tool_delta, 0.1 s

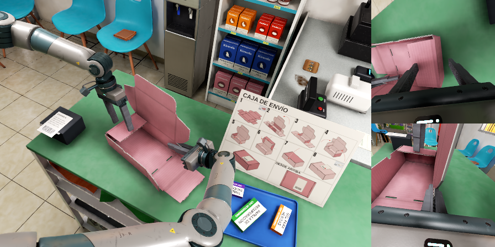R -7 849 634, -69 42 59, 65 1 76, 3. L -209 809 704, 21 96 -19, -73 28 63, 90. Base. Camera 888, 4 75 66, 100 -6 0

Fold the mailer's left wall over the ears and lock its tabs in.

R500500501500500500497 L500498513487500500460 B500500500
